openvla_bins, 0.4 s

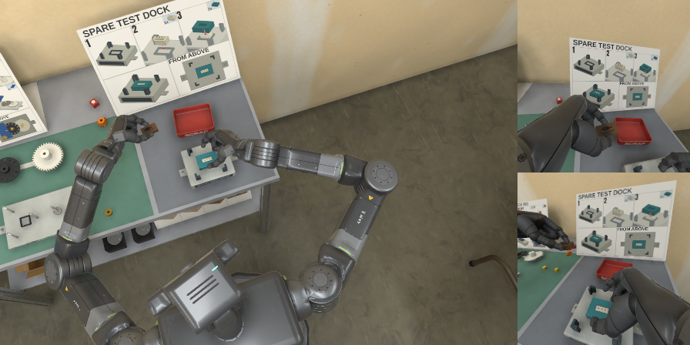R -150 -53 1317, -63 46 63, -32 -89 33, 35, tips 15 13 124, 15 80 125, 7 44 74, -10 40 65, -22 40 58. L -314 -120 1263, 63 -5 78, 45 84 -30, 9, tips 16 -31 124, 16 -64 125, 6 -45 63, -10 -43 56, -22 -42 51. Base. Camera 1304, 0 -34 -94

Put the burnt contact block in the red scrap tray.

158 99 130 128 129 130 91 128 128 128 128 128 128 128 128 128 128 128 129 128 127 128 188 92 168 123 134 160 0 128 128 128 128 128 128 128 128 128 128 128 128 128 128 128 128 128 128
